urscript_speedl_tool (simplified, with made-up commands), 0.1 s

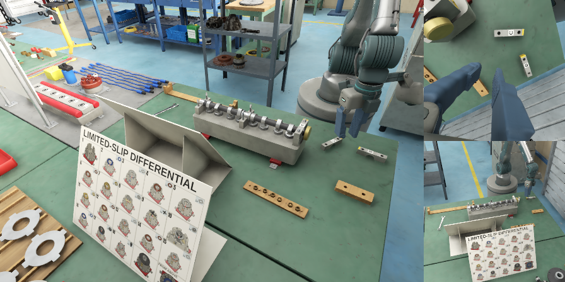R 398 494 597, 2 100 0, 99 -2 14, 27. Base. Camera 633, -4 64 77, 100 7 0

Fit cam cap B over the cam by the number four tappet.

speedl(in_tool([-0.054, 0.243, 0.085, -0.05, 0.07, -1.21]), a=5)
rq_move(178)
set_base([0.000, 0.000, 0.00])
